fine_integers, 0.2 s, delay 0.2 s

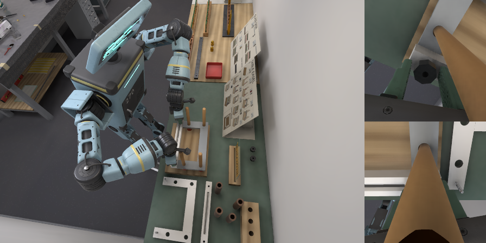R 434 -286 141, 0 0 -100, 43 -90 0, 40. L 381 -41 141, 0 0 -100, 44 -90 0, 40. Base. Camera 678 -568 1084, -25 46 -85, 94 34 -9
43380,-28633,14059,30612,6854,-4,3997,38067,-4073,14099,-30613,-7016,28,3997,0,0,0

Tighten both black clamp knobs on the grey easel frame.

43434,-28619,14150,27318,15412,52,305,38008,-4109,14134,-27341,-15511,13,0,8,13,3
